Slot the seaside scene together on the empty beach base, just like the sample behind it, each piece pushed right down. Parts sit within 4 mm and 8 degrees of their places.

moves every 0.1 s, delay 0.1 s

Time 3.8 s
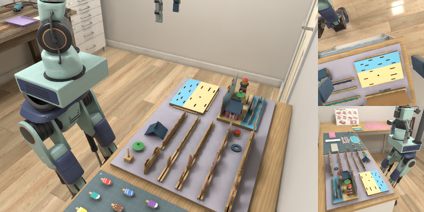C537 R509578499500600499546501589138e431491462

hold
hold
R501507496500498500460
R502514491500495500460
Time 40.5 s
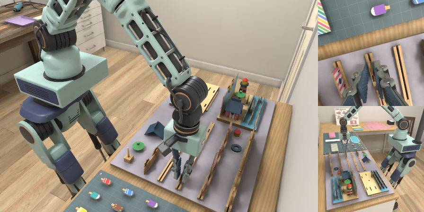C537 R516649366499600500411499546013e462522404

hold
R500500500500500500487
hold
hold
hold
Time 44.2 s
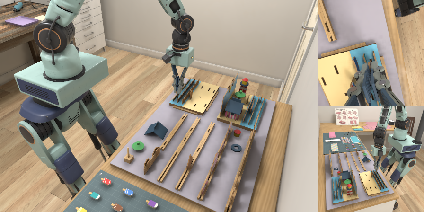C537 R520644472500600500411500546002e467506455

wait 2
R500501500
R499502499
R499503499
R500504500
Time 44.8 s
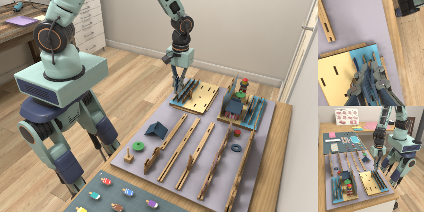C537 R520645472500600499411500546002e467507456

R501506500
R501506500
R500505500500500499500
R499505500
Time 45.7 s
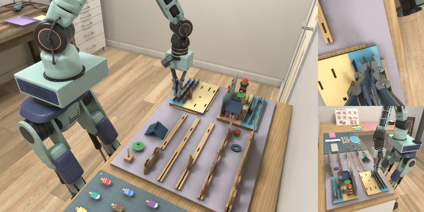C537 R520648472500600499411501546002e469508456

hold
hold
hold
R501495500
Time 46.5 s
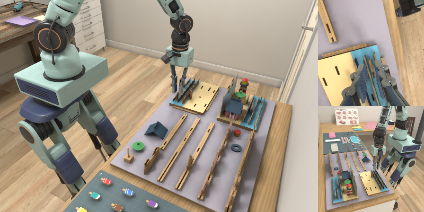C537 R520643471501600499411501546016e466506455

R502485465
R502489453
R503492448
R503494447
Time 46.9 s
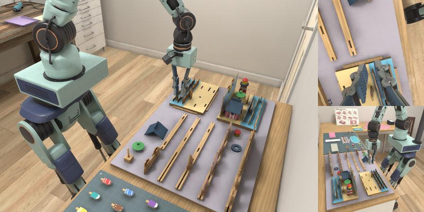C537 R521637455500600500411500546016e461503448

R503495446e497501482
R503496446
R503497446
R502498445
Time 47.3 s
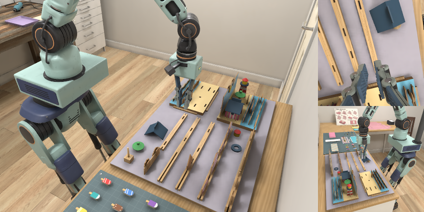C537 R522635432500600500411500546016e460503439

R503498446
R503498447
R503499446
R503500447
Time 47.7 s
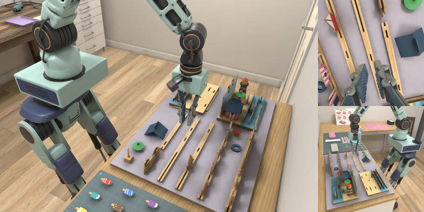C537 R523634408500600500411500546016e460506429

R503501448
R502503453
R502506461499500500500
R501509473
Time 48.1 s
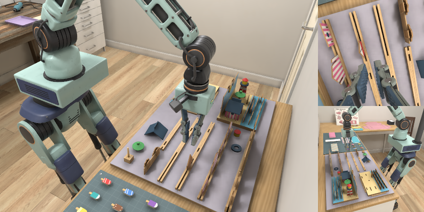C537 R524635387500600500411499546016e461511419

R501513484
R500518492
R500521497
R500520500
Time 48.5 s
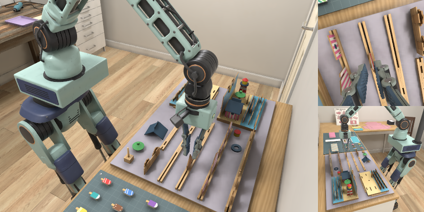C537 R524641380499600500411500546016e463516413

R500514501
R500509501
hold
hold
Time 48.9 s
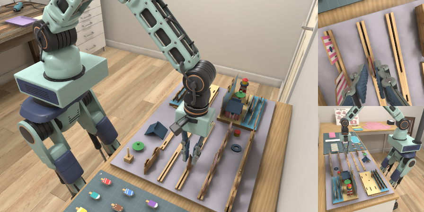C537 R524647380500600500411500546016e466519412

hold
hold
R499500500
R499500501
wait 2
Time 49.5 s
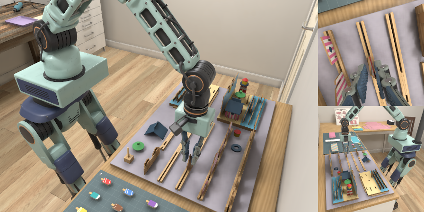C537 R524647380500600500411500546016e465519412

hold
R500500500500500501484
hold
hold
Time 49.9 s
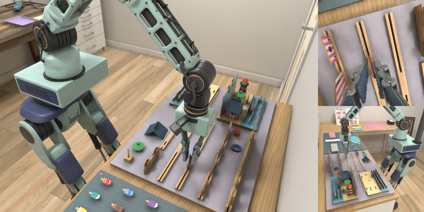C537 R524647381499600500411499546012e466519412

hold
hold
hold
R500496500
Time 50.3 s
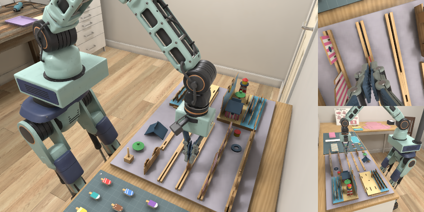C537 R524647381499600500411499546002e466519412

R500489500
R500484503
R501484508
R502487520
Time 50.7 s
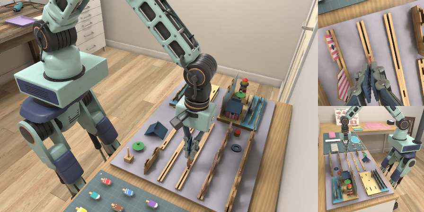C537 R524642381499600499411499546002e464517413

R504488535
R505488547
R506489552
R506490554
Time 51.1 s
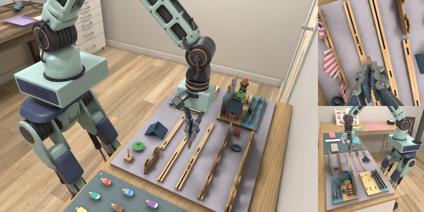C537 R526637398499600499411500546002e463512421

R505490554501500500500
R505490555
R506491555
R506492554
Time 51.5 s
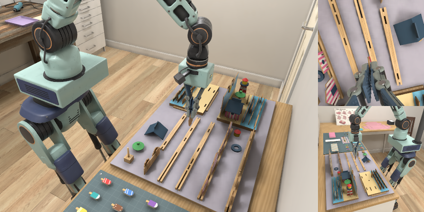C537 R528632421500600499411500546002e462507432

R505492553
R505491554
R506492555
R506494555
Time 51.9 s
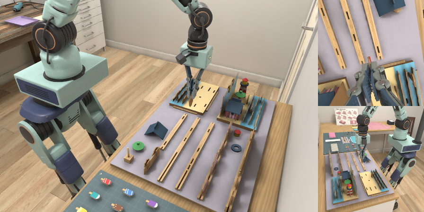C537 R531629445499600499411500546002e462504442

R506496554
R506499553
R506502554
R505507553
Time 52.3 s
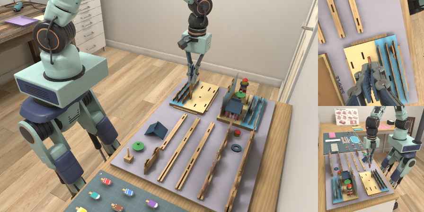C537 R534627468499600499411500546002e465505451

R504512550e513511525
R504519541
R503524526
R501524512
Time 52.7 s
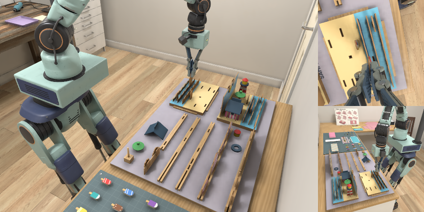C537 R535634488499600499411500546002e470510462

R501519503
R500514500
R500509500
R500505500
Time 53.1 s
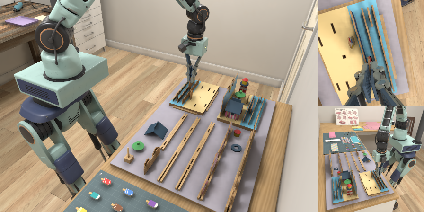C537 R536641489499600499411500546002e475514464

hold
hold
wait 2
R499502500
R499504500
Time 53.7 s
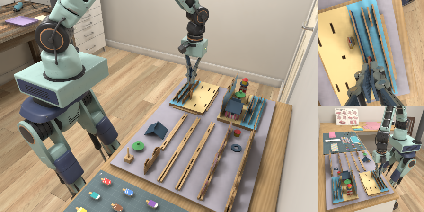C537 R536642489500600499411500546002e475514464

R500505500
R500505500
R500505500
R500506499
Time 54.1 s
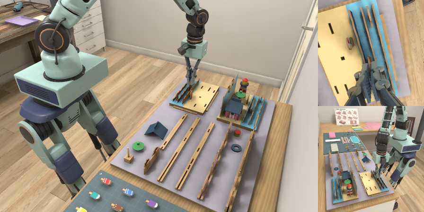C537 R536644489500600499411500546002e476515464

R500506499
R500504500
R500501500
R500500500
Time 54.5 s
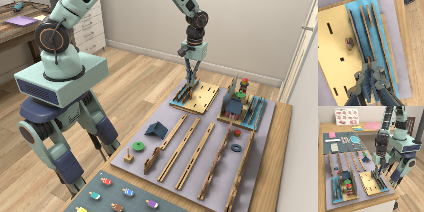C537 R536646489500600499411500546002e477516464

hold
hold
R500500500500500500510
hold
hold
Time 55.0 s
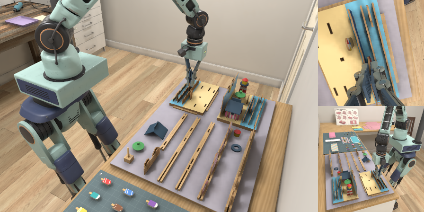C537 R536646489500600499411500546007e477516464

hold
R500494500
R500482500
R500474497
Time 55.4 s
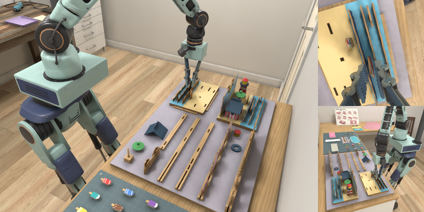C537 R536645489500600499411500546016e477516464

R501471492
R502476481
R503482465
R504488453
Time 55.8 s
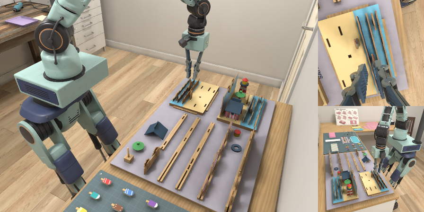C537 R536634485500600499411500546016e471510461

R505492447
R505496445
R504498446
R504499446
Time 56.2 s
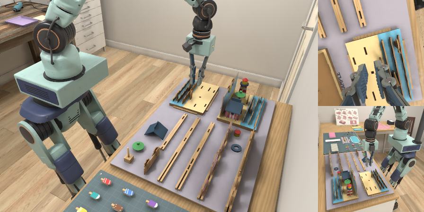C537 R538630463500600500411500546016e468508451

R505500445
R505501445
R504501445
R504501446
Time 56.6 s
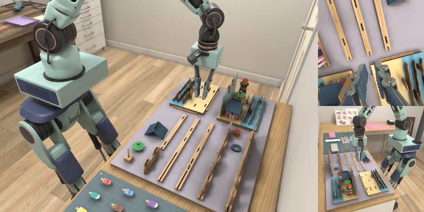C537 R539630440499600500411499546016e468509440

R504501446
R505502446
R505502445
R504504445
